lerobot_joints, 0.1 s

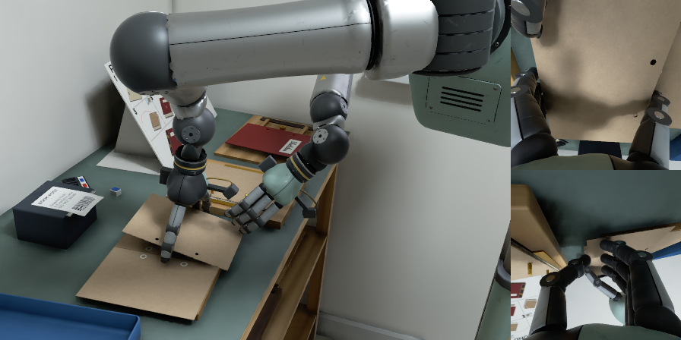R joints 72 13 -124 113 -9 -64 34, 425 104 45, 59 42 -70, -44 88 16, 14, tips 0 -17 145, 23 15 147, 0 15 147, -23 15 147. L joints 83 38 -112 102 -63 -17 80, 500 197 30, 11 2 -99, -30 95 -2, 126, tips 0 88 138, 23 -84 141, 0 -85 140, -23 -84 141. Torso joints 815. Base. Camera -74 935 654, 44 -77 -46, -86 -51 5
{"right_j1.pos": 71.8, "right_j2.pos": 12.8, "right_j3.pos": -124.2, "right_j4.pos": 112.9, "right_j5.pos": -9.2, "right_j6.pos": -64.3, "right_j7.pos": 34.2, "right_grip.pos": 11, "right_thumb_x.pos": 0.0, "right_thumb_y.pos": -16.9, "right_thumb_z.pos": 144.6, "right_index_x.pos": 23.0, "right_index_y.pos": 14.7, "right_index_z.pos": 146.5, "right_middle_x.pos": 0.0, "right_middle_y.pos": 14.7, "right_middle_z.pos": 146.6, "right_ring_x.pos": -23.0, "right_ring_y.pos": 14.7, "right_ring_z.pos": 146.6, "left_j1.pos": 83.0, "left_j2.pos": 37.6, "left_j3.pos": -112.4, "left_j4.pos": 102.2, "left_j5.pos": -62.7, "left_j6.pos": -17.3, "left_j7.pos": 80.3, "left_grip.pos": 100, "left_thumb_x.pos": 0.0, "left_thumb_y.pos": 88.2, "left_thumb_z.pos": 137.5, "left_index_x.pos": 23.0, "left_index_y.pos": -84.2, "left_index_z.pos": 140.6, "left_middle_x.pos": 0.0, "left_middle_y.pos": -85.5, "left_middle_z.pos": 140.0, "left_ring_x.pos": -23.0, "left_ring_y.pos": -83.8, "left_ring_z.pos": 141.2, "t1.pos": 815.1, "forward.pos": 0.0, "left.pos": 0.0, "turn_left.pos": 0.0}

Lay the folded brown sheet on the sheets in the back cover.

{"right_j1.pos": 71.8, "right_j2.pos": 12.7, "right_j3.pos": -124.2, "right_j4.pos": 112.8, "right_j5.pos": -9.1, "right_j6.pos": -64.3, "right_j7.pos": 34.2, "right_grip.pos": 11, "right_thumb_x.pos": 0.0, "right_thumb_y.pos": -17.0, "right_thumb_z.pos": 144.6, "right_index_x.pos": 23.0, "right_index_y.pos": 15.1, "right_index_z.pos": 147.1, "right_middle_x.pos": 0.0, "right_middle_y.pos": 14.6, "right_middle_z.pos": 146.3, "right_ring_x.pos": -23.0, "right_ring_y.pos": 14.6, "right_ring_z.pos": 146.3, "left_j1.pos": 83.6, "left_j2.pos": 37.6, "left_j3.pos": -112.1, "left_j4.pos": 102.6, "left_j5.pos": -63.7, "left_j6.pos": -17.0, "left_j7.pos": 80.9, "left_grip.pos": 100, "left_thumb_x.pos": 0.0, "left_thumb_y.pos": 84.2, "left_thumb_z.pos": 139.5, "left_index_x.pos": 23.0, "left_index_y.pos": -85.2, "left_index_z.pos": 139.6, "left_middle_x.pos": 0.0, "left_middle_y.pos": -85.5, "left_middle_z.pos": 139.0, "left_ring_x.pos": -23.0, "left_ring_y.pos": -83.8, "left_ring_z.pos": 140.2, "t1.pos": 815.1, "forward.pos": 0.0, "left.pos": 0.0, "turn_left.pos": 0.0}
